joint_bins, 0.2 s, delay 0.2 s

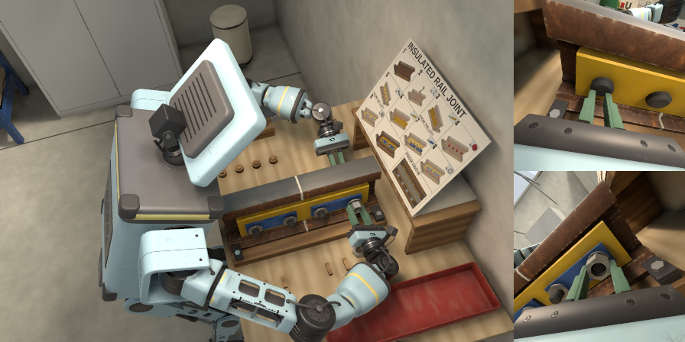R joints 95 34 -98 65 7 60 -92, 578 -75 97, 0 100 0, 89 0 -45, 36. L joints 91 38 -76 77 -46 52 -77, 580 78 98, 1 -90 -43, -100 -2 1, 16. Torso joints 409. Base. Camera 252 -766 1316, 4 61 -79, 97 -22 -12

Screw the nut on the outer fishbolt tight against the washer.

141 125 104 128 151 131 198 64 128 128 128 128 128 128 128 36 128 128 128 128
